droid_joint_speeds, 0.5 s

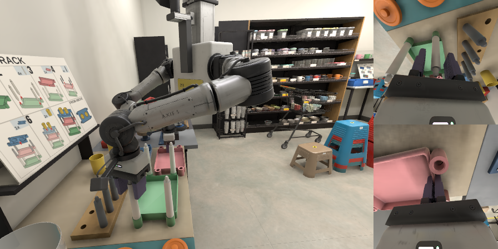R joints 63 8 -104 114 58 -86 147, 283 54 870, 1 0 -100, -59 -81 0, 3. L joints 86 47 -101 81 89 -76 62, 595 335 978, 0 0 -100, 47 -88 0, 42. Torso joints 401. Base. Camera 711 714 1280, -60 -73 -33, -76 65 -4

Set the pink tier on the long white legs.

[0.20, -0.01, 0.20, 0.22, 0.28, -0.19, 0.12, 1.00, 0.17, 0.01, 0.01, 0.04, 0.09, -0.14, 0.01, 0.55, 0.001, 0.000, 0.000, 0.000]
